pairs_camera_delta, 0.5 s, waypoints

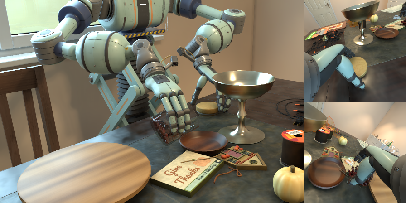R 63 59 797, 21 97 8, 29 2 -96, 67, tips 17 5 124, 22 86 125, 5 87 125, -12 89 122. L 184 12 1086, -19 98 6, -73 -18 66, 96, tips 15 10 123, 21 -104 125, 4 -104 125, -13 -103 122. Camera 385, -5 -95 -31

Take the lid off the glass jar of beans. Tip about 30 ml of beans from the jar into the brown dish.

R: position x=+0 y=+3 z=+1 rotation rx=-1.6 ry=-0.8 rz=+2.6 grip=-15 thumb thumb_x=+2 thumb_y=+57 thumb_z=-16 index index_x=-2 index_y=-37 index_z=-8 middle middle_x=+0 middle_y=-21 middle_z=-4 ring ring_x=+0 ring_y=-10 ring_z=+0 | L: position x=-1 y=-14 z=-4 thumb thumb_x=+0 thumb_y=+2 thumb_z=-1 index index_x=+0 index_y=-2 index_z=-1 middle middle_x=+0 middle_y=-2 middle_z=+0 ring ring_x=+1 ring_y=-3 ring_z=+0
